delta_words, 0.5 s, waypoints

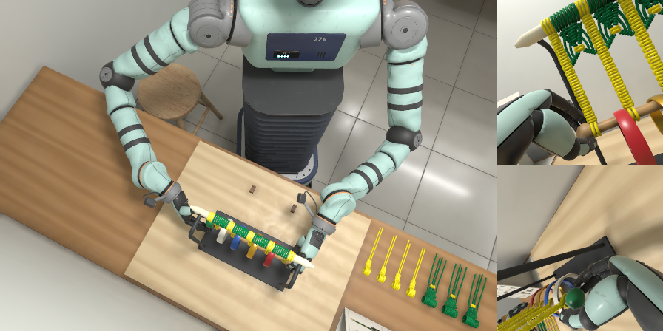R -111 959 143, 91 -16 -37, -2 90 -43, 34, tips 12 16 105, 18 62 105, 3 63 105. L 108 958 41, -54 73 -42, 13 57 81, 17, tips 13 -24 104, 17 -54 105, 3 -54 105. Base. Camera 1895, 0 95 30, 100 0 0

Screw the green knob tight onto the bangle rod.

R down 1 tipnear 41 tipleft 20 open 1t500500500m500500500 L right 1 up 1 tipaway 0 close 15t503478492i500513496m500507497 B500500500
